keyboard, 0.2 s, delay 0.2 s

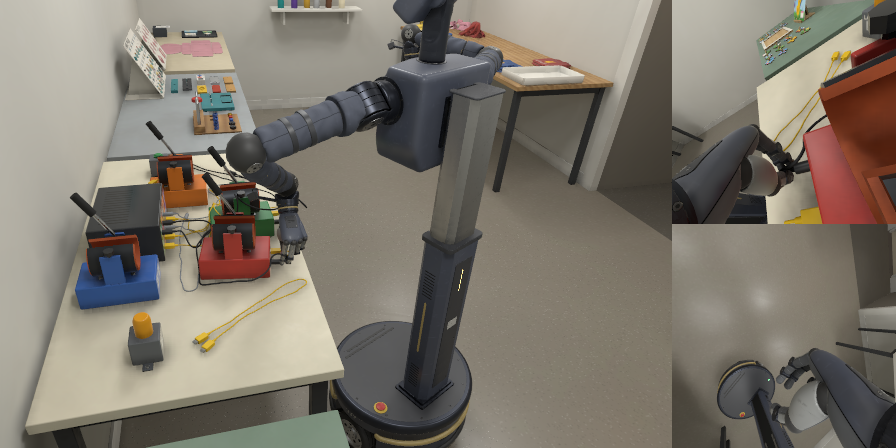R 293 579 1931, -32 74 -59, 67 62 40, 28, tips 15 25 124, 24 68 126, 6 68 125, -10 40 66, -22 39 60. L -120 868 1217, -10 99 -3, -35 -1 94, 0, tips 13 -39 125, 24 -53 126, 7 -51 125, -10 -41 57, -22 -41 52. Base. Camera 1711, 2 52 85, 100 -4 0

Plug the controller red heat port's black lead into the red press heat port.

L> r1 z30 thumb 0 2 0 index -1 -2 -1 middle -1 -2 0
